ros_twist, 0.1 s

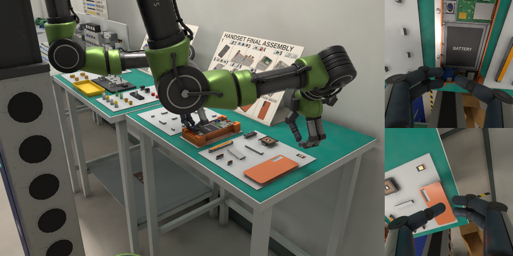R 483 -338 93, 0 0 -100, -26 -97 0, 10, tips 0 -14 129, 12 13 131, -12 13 131. L 388 16 36, -3 4 -100, -3 -100 -4, 17, tips 0 18 129, 12 -18 131, -12 -15 131. Base. Camera -229 -817 527, 54 73 -43, 80 -60 -2

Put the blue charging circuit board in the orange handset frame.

right_twist: {linear: {x: 0.000, y: 0.000, z: 0.000}, angular: {x: 0.00, y: 0.00, z: 0.00}}
right_gripper: {position: 0.010}
right_thumb: {thumb_x: 0.000, thumb_y: 0.000, thumb_z: 0.000}
right_index: {index_x: 0.000, index_y: 0.000, index_z: 0.000}
right_middle: {middle_x: 0.000, middle_y: 0.000, middle_z: 0.000}
left_twist: {linear: {x: -0.007, y: 0.001, z: 0.001}, angular: {x: 0.08, y: -0.23, z: 0.19}}
left_gripper: {position: 0.014}
left_thumb: {thumb_x: 0.000, thumb_y: 0.000, thumb_z: 0.000}
left_index: {index_x: 0.000, index_y: 0.000, index_z: 0.000}
left_middle: {middle_x: 0.000, middle_y: 0.000, middle_z: 0.000}
cmd_vel: {linear: {x: 0.000, y: 0.000}, angular: {z: 0.00}}
